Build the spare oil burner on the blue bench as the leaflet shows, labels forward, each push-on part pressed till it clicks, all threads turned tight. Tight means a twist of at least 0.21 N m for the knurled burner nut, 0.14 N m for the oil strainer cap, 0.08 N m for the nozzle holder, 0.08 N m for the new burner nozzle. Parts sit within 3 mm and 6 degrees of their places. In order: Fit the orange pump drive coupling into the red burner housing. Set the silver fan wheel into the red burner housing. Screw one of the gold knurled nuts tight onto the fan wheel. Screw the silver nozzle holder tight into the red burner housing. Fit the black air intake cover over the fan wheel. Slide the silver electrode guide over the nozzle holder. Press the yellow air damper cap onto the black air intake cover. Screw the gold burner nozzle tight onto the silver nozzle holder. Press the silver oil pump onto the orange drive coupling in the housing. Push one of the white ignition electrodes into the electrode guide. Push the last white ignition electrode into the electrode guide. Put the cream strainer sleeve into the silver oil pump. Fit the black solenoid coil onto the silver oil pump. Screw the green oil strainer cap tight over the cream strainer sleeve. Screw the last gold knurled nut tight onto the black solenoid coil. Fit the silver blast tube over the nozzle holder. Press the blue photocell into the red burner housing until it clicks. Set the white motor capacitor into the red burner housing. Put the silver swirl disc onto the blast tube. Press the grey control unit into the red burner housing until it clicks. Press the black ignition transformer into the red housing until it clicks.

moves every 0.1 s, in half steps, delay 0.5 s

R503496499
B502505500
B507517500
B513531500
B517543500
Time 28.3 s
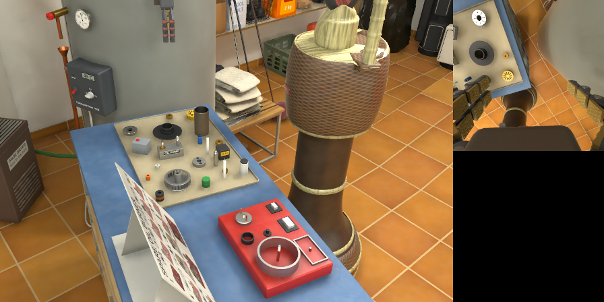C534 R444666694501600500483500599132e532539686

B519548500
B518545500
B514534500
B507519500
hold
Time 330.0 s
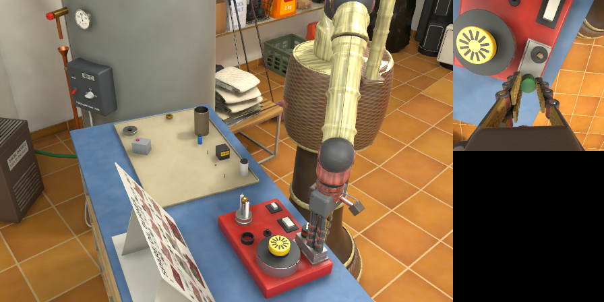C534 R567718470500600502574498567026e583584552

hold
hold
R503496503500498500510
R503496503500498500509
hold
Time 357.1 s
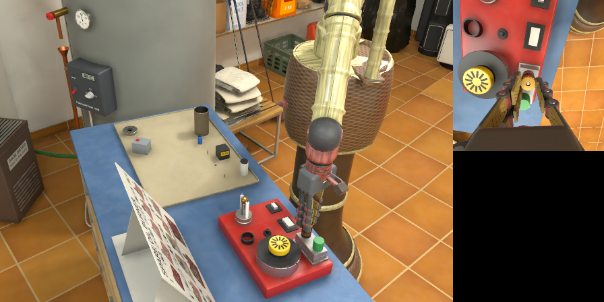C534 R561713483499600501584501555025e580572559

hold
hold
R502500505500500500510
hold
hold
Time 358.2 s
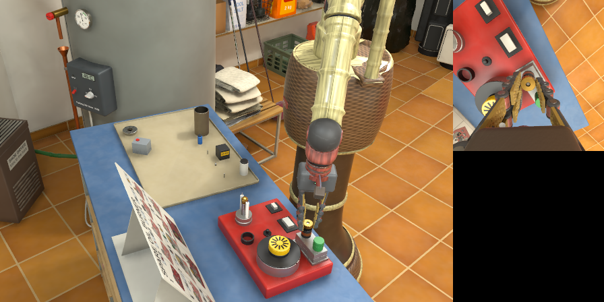C534 R561713483499600501600501495030e580572558

R503496503500388500500
R503494503500384500500
R501494503500382500500
R501494503500382500500
R501496503500382500500
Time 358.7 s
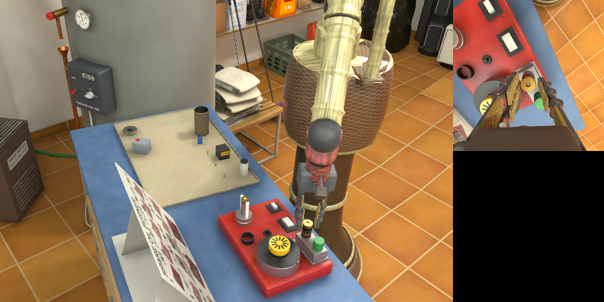C534 R561713483499600501600501507035e580572558

R501496503498382499500
R501496503500382500500
R500496504500382500500
R501496503500382500500
R501496503500382500500
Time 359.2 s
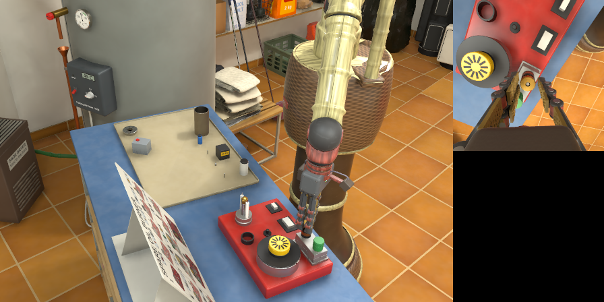C534 R561713483499600500547501588035e580571559

R501496503499382502500
R501496503499382502500
R501496503500384500500
R501496503500384500500
R501496503500382500500
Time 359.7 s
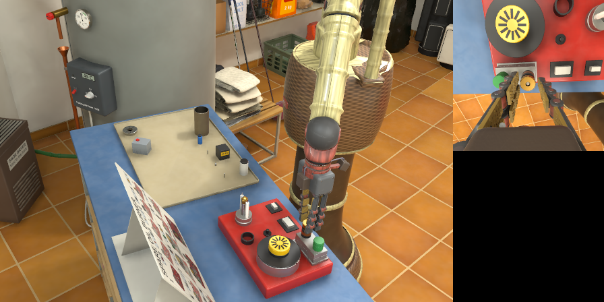C534 R561713483500600499447501585035e579571559

R501496503500382500500
R502496501500382500500
R502496501499382502500
R502496501497382501500
R503496503500382500500
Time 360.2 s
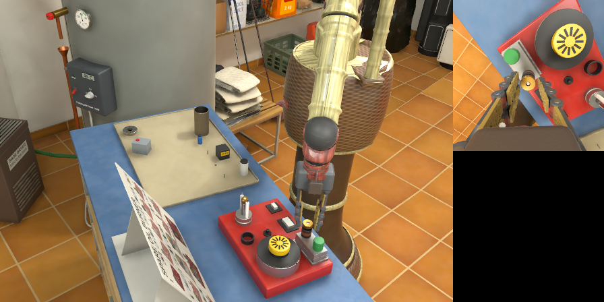C534 R561713483501600499400501499035e579571559

R501496503500382500500
R502496501500382500500
R504496502500382500500
R503496503499382502500
R503496503497384501500
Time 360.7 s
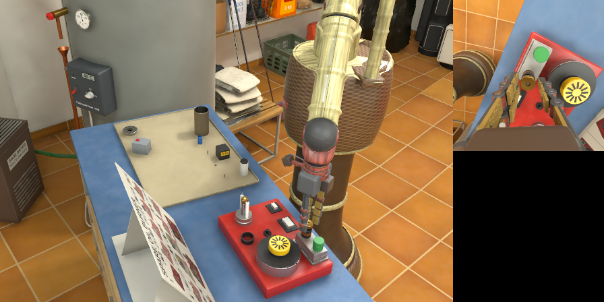C534 R561713483501600500451501413035e579572559

R503496503500390500500
R503496503500428500500
hold
hold
R501496503500500500488
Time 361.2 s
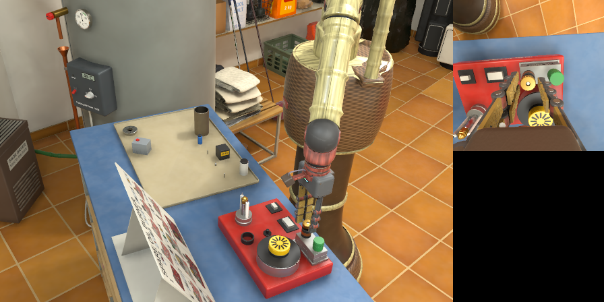C534 R561713483500600502550501414035e579572558

hold
hold
hold
hold
hold
hold
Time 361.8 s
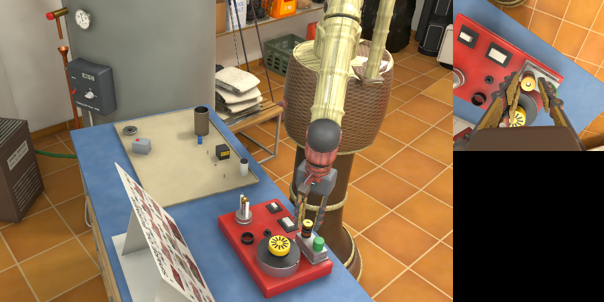C534 R561713483500600502587501451035e580572558

hold
R501494503500508500496
R501494503500546500500
R501496503500588500500
R501496503500612500500
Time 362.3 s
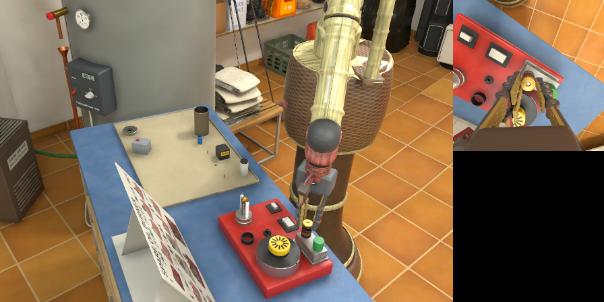C534 R561713483500600502587501450026e580572558

R501496503500618500500
R501496503500618500500
R501496503500618500500
R501496503500618500500
R501496503500618500500
R501496503500618500500
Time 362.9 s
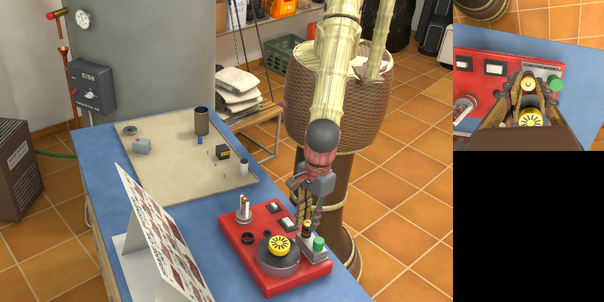C534 R561713483501600502552501414026e579573558

R501496503500618500500
R501496503500618500500
R501496503500618500500
R501496503500618500500
R501496503500618500500
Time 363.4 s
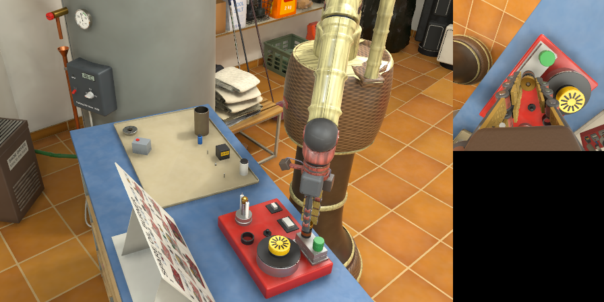C534 R561713483501600501452501412026e579572559

R501496503500618500500
R501496503498618499500
R501496503498618499500
R501496503500618500500
R501496503500618500500
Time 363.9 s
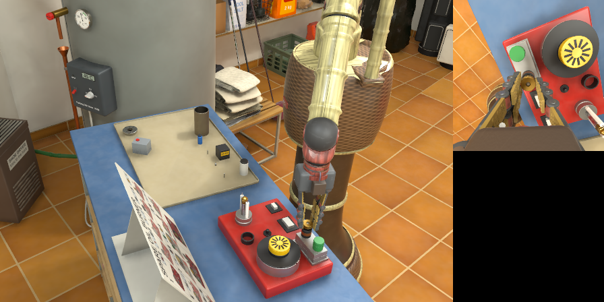C534 R561713483501600499400501497026e579572559

R501496503500618500500
R501496503500618500500
R501496503500618500500
R501496503499618502500
R501496503499618502500
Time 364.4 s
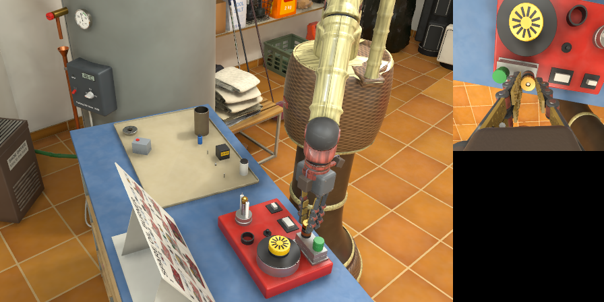C534 R561713483500600499446501584026e579571559

R501496503500618500500
R501496503500618500500
R501496503500618500500
R501496503500610500500
R501496503500572500500
